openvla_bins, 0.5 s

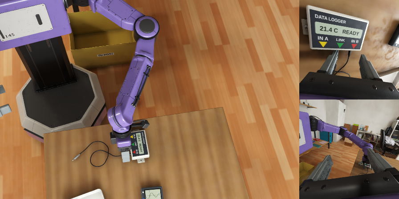R -466 -1 1153, 89 -36 28, 45 59 -67, 94. L -95 204 1401, 3 70 72, 17 70 -69, 57. Camera 1374, 2 -45 -89

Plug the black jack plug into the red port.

128 128 128 128 128 128 255 120 84 82 127 128 128 254
